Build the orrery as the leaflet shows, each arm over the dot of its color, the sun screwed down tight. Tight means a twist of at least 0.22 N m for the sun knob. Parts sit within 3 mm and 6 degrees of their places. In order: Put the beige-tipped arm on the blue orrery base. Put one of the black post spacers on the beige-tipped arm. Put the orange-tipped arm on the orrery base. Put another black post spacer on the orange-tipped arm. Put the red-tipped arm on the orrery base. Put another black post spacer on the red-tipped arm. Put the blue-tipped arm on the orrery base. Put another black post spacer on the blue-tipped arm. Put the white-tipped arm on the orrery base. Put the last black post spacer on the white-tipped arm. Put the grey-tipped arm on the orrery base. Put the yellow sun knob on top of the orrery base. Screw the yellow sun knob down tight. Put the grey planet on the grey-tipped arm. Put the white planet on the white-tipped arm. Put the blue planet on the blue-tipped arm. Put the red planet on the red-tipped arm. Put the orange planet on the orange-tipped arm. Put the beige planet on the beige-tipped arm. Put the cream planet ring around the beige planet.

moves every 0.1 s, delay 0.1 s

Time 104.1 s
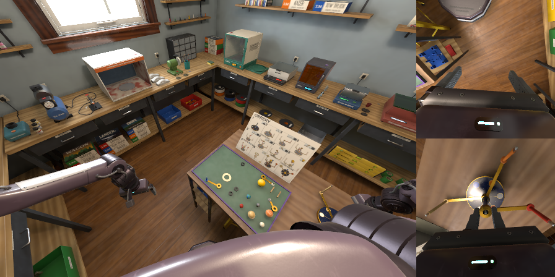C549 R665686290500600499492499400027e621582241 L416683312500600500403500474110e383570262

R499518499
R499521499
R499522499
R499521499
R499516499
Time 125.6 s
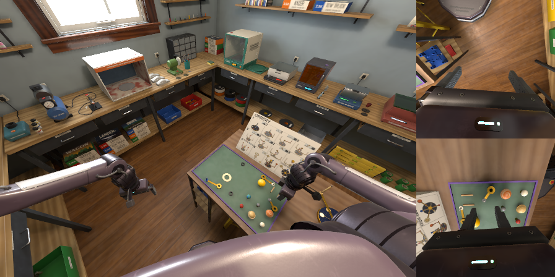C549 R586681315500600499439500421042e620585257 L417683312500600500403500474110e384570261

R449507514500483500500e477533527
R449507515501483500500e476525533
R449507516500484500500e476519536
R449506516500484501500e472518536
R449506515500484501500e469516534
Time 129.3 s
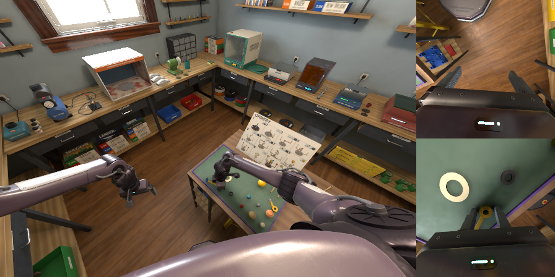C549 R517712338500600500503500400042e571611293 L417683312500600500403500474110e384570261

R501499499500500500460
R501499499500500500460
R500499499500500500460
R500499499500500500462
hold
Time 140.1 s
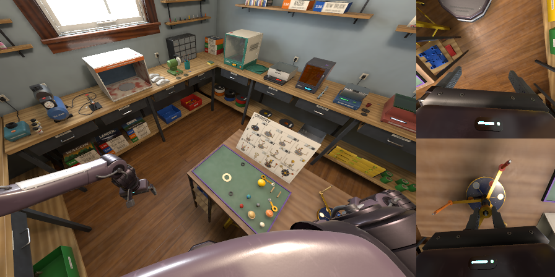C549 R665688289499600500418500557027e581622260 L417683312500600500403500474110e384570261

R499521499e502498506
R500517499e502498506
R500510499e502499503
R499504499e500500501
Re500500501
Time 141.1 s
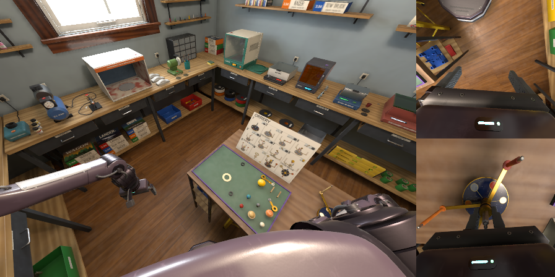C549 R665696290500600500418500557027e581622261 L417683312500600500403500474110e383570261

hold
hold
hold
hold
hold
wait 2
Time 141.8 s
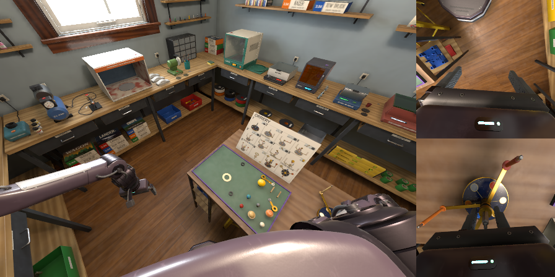C549 R665696290500600500418500557039e581622261 L417683312500600500403500474110e383570261

R500497499
R500487499
R500479499
R499485498
R499494498e500499505
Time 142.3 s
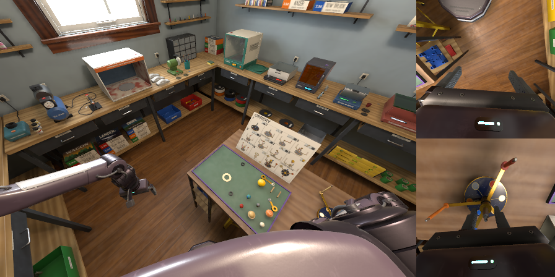C549 R665690289500600500418500557039e581622261 L417683312500600500403500474110e383570261

Re501497508
hold
R500484500e501499501
R499463499500499500500e501501494
R487457502500493500500e494505486
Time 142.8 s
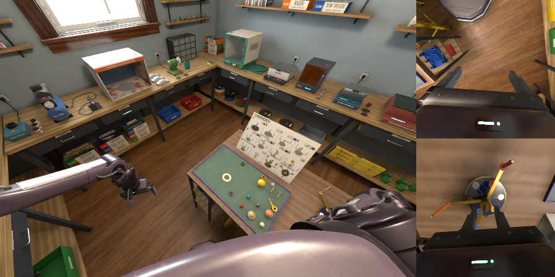C549 R665683289500600500418500557039e581622261 L416683312500600500403500474110e383570261

R471464506500485500500
R458478510500480500500
R451491512500478501500
R448501513500476501500
R448505514500475500500
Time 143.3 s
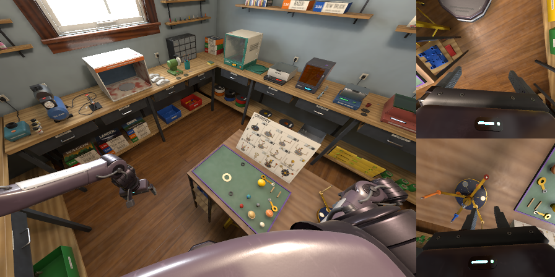C549 R640673296501600500402501519039e567627251 L417683312500600500403500474110e384570261

R448507513500475501500
R448508513500475501500
R449509512500474501500
R449509513500473500500
R450509513500473500500
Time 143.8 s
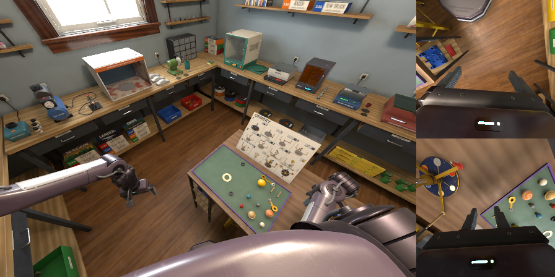C549 R612678304501600499405500469039e551628241 L417683312500600500403500474110e384570262

R450509513501473501500
R450509513501473501500
R450509513500473501500
R450509513500473501500
R451509513501473500500
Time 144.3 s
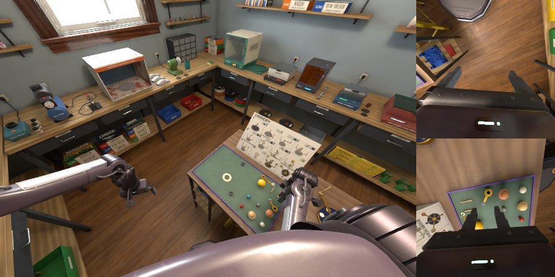C549 R587683311500600499430500429039e545627231 L417683312500600500403500474110e384570262

R450509513500473500500
R451508513500474501500
R451509513500475501500
R451510514501476501500
R451511514500477501500
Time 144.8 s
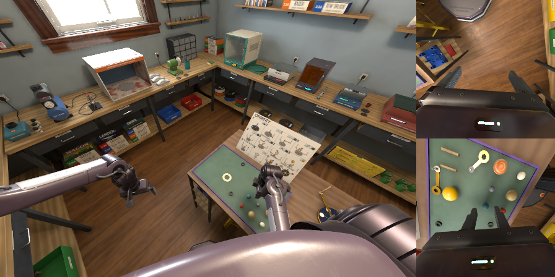C549 R559688319500600500472500404039e551626229 L417683312500600500403500474110e384570262

R452512513500478501500
R455515512501481500500
R459518511501484500500
R471517508500490501500
R485515504
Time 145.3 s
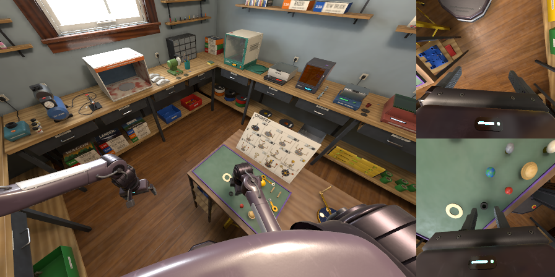C549 R536697325501600499505499400039e556628238 L417683312500600500403500474110e384570261

R494510502
R499504500
hold
R501500499
hold
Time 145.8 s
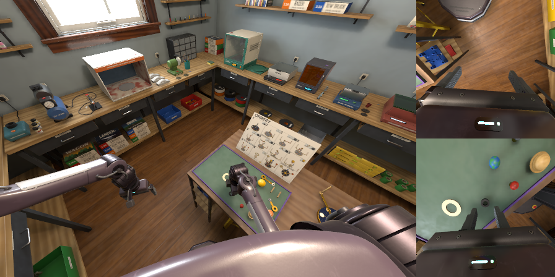C549 R534700326500600499505499400039e555628239 L417683312500600500403500474110e384570261

hold
hold
hold
R502500500
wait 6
R501510499
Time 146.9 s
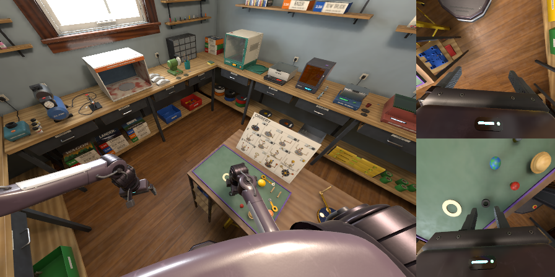C549 R535700327500600500505500400039e555628239 L417683312500600500403500474110e384570261

R500520499e496501505
R500523499
R500522499
R501517499
R501510499
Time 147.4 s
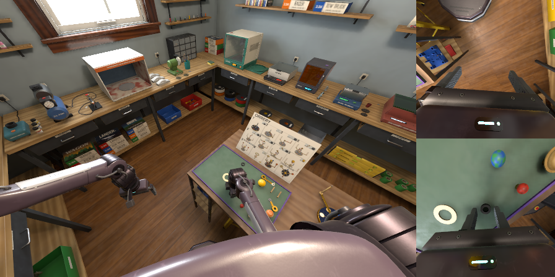C549 R534712326500600499505499400039e554629242 L417683312500600500403500474110e384570261

R501504499
hold
hold
R500499500500500500461
hold
hold
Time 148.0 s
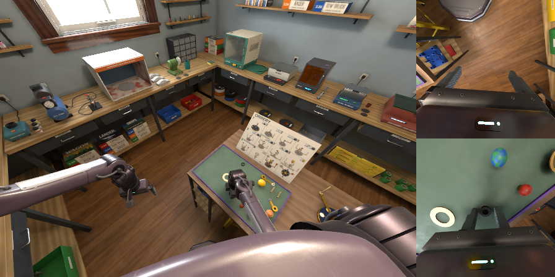C549 R534712326500600499505499400039e554629242 L417683312500600500403500474110e384570261

R501500499
hold
hold
hold
hold
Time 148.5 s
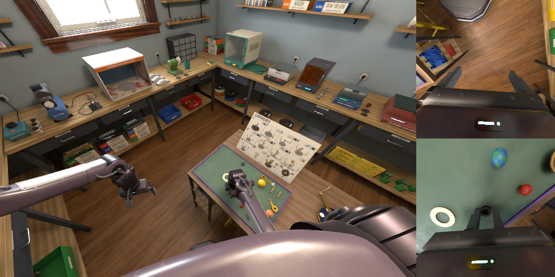C549 R534713326500600499505499400024e554629242 L417683312500600500403500474110e384570261

R501497499
R501488499
R504478499
R520475499500503500500
R537475499500506500500
R546478498500507500500
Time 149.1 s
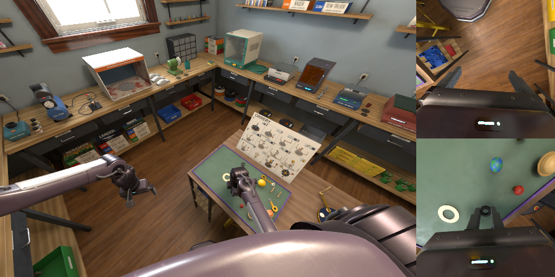C549 R541703326500600500502500400024e554628238 L417683312500600500403500474110e384570261

R549480499500508500500
R550481499500508500500
R550482499500508500500
R550482498500509499500
R550482498500509499500
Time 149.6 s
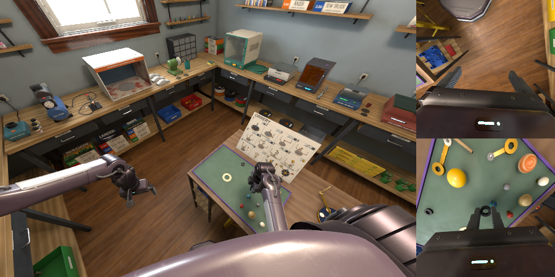C549 R567692326499600500486500401024e550628238 L417683312500600500403500474110e384570261

R551483496500509500500
R551484495500510500500
R550484492500510499500
R550485490500510499500
R550486487500510500500
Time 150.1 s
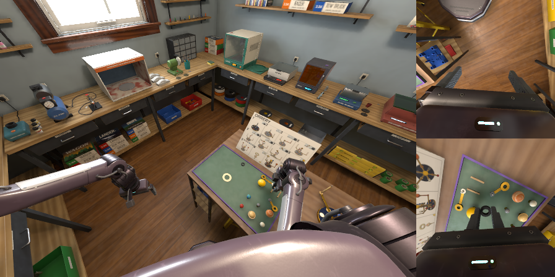C549 R595683323500600500468500405024e549629246 L417683312500600500403500474110e384570261

R550486485500509500500
R549487482499509499500
R548489479499510499500
R547490477500509500500
R546490475500509500500
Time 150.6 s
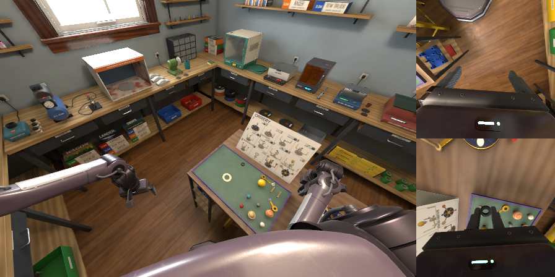C549 R625676312499600500450500413024e556628254 L417683312500600500403500474110e384570261

R545491474500509499500
R546492473500509499500
R546493472500508499500
R545495472500507499500
R542500474500506500500
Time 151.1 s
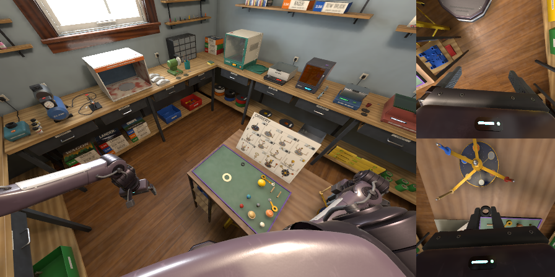C549 R647673299500600500438500422024e569626258 L417683312500600500403500474110e384570261

R537504477500505500500
R525508484500503499500
R513510491
R504507495
hold
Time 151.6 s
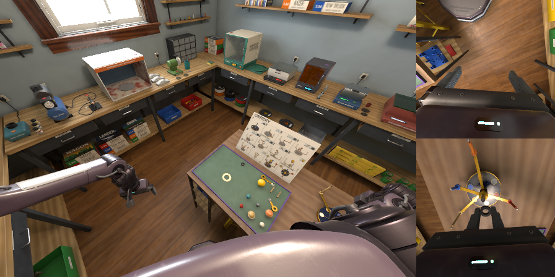C549 R662677291500600500433500426024e577624258 L416683312500600500403500474110e383570262

hold
R500499499
hold
hold
hold
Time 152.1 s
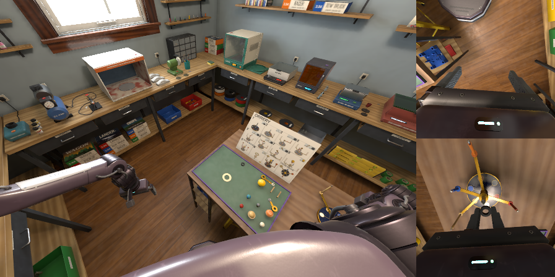C549 R662677291500600500433500426024e578624258 L417683312500600500403500474110e383570261

hold
hold
R498499499
R497499498
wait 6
R506505498
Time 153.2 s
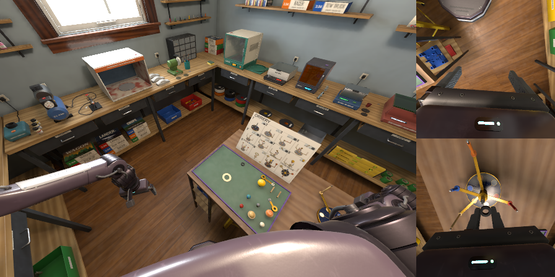C549 R661677290500600500433500426024e577624258 L417683312500600500403500474110e383570261

R512511496
R509513496
R503513498
R499511499
R499510499
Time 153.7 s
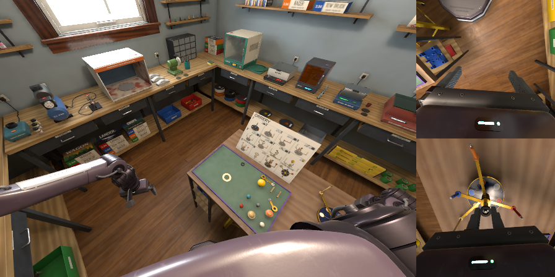C549 R665684290500600500433500426024e580623258 L416683312500600500403500474110e383570261

R498515499
R499519499
R500518499
R500513499e501499503
hold
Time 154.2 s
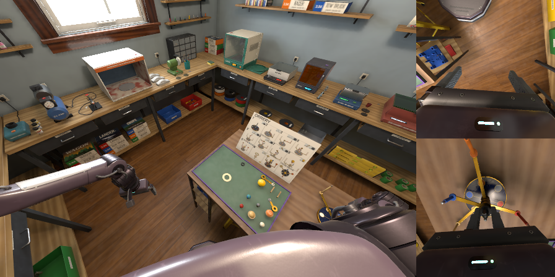C549 R665693290500600500433500426024e582622258 L417683312500600500403500474110e383570261

R499500499
hold
hold
hold
hold
